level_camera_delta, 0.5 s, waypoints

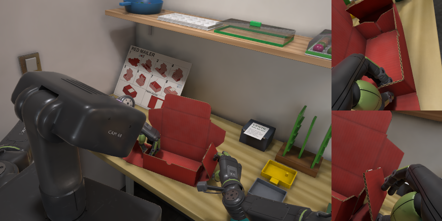R 216 640 720, -13 69 72, 25 -68 69, 42, tips 15 18 125, 24 75 125, 6 75 125, -10 40 66, -21 39 59. L -30 679 822, -2 99 -15, -99 0 13, 0, tips 13 -40 123, 23 -49 124, 7 -53 125, -10 -43 56, -22 -42 50. Base. Camera 715, 3 50 87, 100 -6 0

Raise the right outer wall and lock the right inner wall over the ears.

R467486521495448473499t500500500i500500501m500500500r500500500l500500500 L497515498497500503500t509461476i496517490m497520488r500501501l500500501 B500500500
